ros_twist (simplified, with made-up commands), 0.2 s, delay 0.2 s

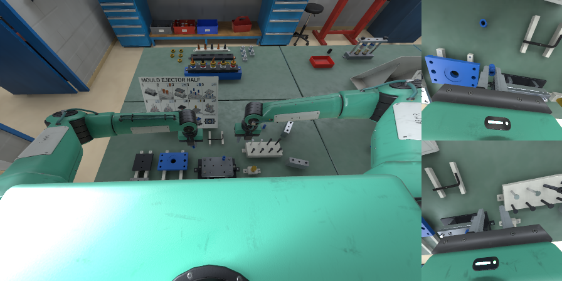R 468 -177 117, 0 1 -100, -1 -100 -1, 36. L 461 80 91, 1 0 -100, -1 -100 0, 15. Base. Head -2 61. Camera 122 -3 749, 48 -1 -88, -3 -100 0

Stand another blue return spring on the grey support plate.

right_twist: {linear: {x: 0.187, y: -0.218, z: -0.025}, angular: {x: 0.00, y: 0.00, z: 0.00}}
right_gripper: {position: 0.036}
left_twist: {linear: {x: -0.135, y: -0.157, z: 0.058}, angular: {x: 0.00, y: 0.00, z: 0.00}}
left_gripper: {position: 0.009}
cmd_vel: {linear: {x: 0.000, y: 0.000}, angular: {z: 0.00}}
head: {pan: 0.00, tilt: 0.00}
